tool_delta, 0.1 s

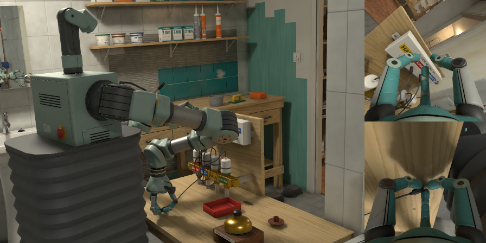R -116 651 1471, 0 100 0, -100 0 -9, 12, tips 0 -15 132, 11 7 131, -12 7 132. L 40 343 1770, 91 0 42, 0 -100 0, 26, tips 0 21 147, 18 -11 147, -18 -11 147. Base. Camera 662, -1 20 98, 100 6 0

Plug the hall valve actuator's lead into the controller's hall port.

R498498448500500492488t500503498i498499499m503498498 L500500500500500500501t500500500i500500500m500500500 B500500500
